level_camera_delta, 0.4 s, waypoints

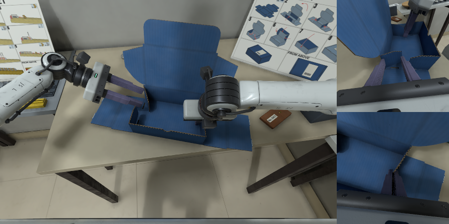R 107 479 309, 2 93 37, 100 -1 -1, 6. L -104 440 388, 85 53 2, 1 1 -100, 51. Base. Head 0 54. Camera 1298, 0 81 59, 100 0 0

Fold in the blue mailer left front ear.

R496503500500497502494 L463503486499502500503 B500500500 E499500
